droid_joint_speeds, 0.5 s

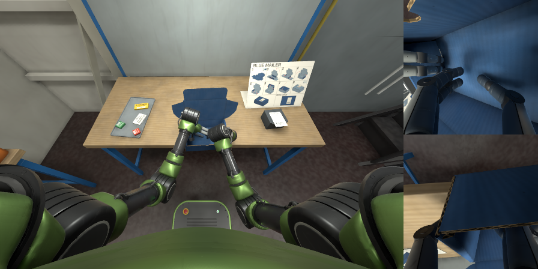R joints -22 2 111 -45 -102 -76, 526 -140 826, 39 4 -92, -5 100 2, 31, tips 0 -26 146, 12 24 147, -12 21 147. L joints -21 16 96 -8 -104 -82, 544 -17 829, 3 -56 -83, 24 81 -54, 25, tips 0 21 145, 12 -21 147, -12 -21 147. Torso joints 564. Base. Head 0 58. Camera 99 -1 1556, 53 0 -85, 0 -100 0

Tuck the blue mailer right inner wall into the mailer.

[0.13, -0.01, 0.05, 0.24, 0.02, -0.05, 1.00, 0.000, 0.055, -0.025, 0.000, -0.042, -0.018, 0.000, -0.038, -0.017, 0.00, 0.00, 0.00, 0.00, 0.00, 0.00, 0.54, 0.000, 0.002, -0.002, 0.000, 0.000, 0.000, 0.000, 0.000, 0.000, 0.000, 0.000, 0.000, 0.000, 0.00, 0.00]
